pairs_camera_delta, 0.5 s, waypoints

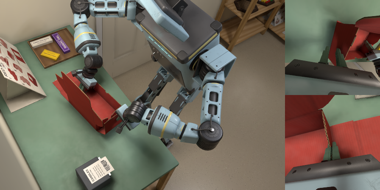R -338 -10 1544, -44 76 48, -69 -63 36, 2. L -104 127 1373, -37 28 89, -60 -80 -1, 22. Base. Camera 2128, 11 -57 -81

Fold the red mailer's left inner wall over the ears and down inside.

R: position x=-1 y=+6 z=+6 rotation rx=-0.7 ry=-0.6 rz=+0.2 grip=-2 | L: position x=-41 y=-35 z=+18 rotation rx=-6.4 ry=+4.4 rz=-4.4 grip=+61 | base forward=+0 left=+0 turn_left=+0.0
